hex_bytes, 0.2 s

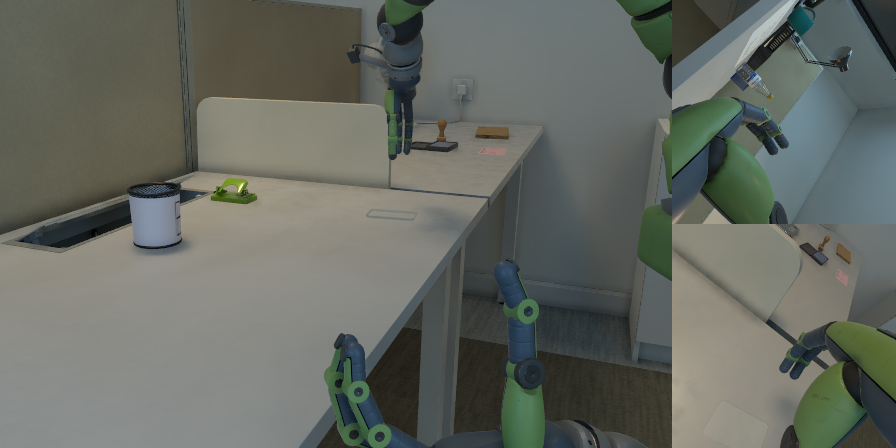R 119 209 1230, 0 100 -7, 25 7 97, 99, tips 15 -16 143, 23 98 144, 6 97 144. L 63 177 388, -40 -91 7, 89 -37 25, 99, tips 15 16 143, 23 -98 144, 6 -97 144. Camera 340, 0 28 96, 100 0 0

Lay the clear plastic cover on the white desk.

done
